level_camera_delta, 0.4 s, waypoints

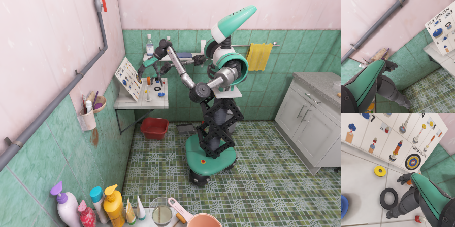R -128 786 1556, -1 100 0, -95 -1 33, 91, tips 15 -6 125, 24 99 125, 6 100 125, -10 40 66, -21 39 60. L -128 464 1034, 0 100 0, 100 0 2, 96, tips 15 12 123, 21 -106 124, 4 -106 125, -13 -107 122, -28 -104 102. Base. Camera 1660, 0 59 81, 100 -1 0

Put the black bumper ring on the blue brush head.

R502541500t500500500i500500500m500500500r500500500l500500500 L500500500 B500500500
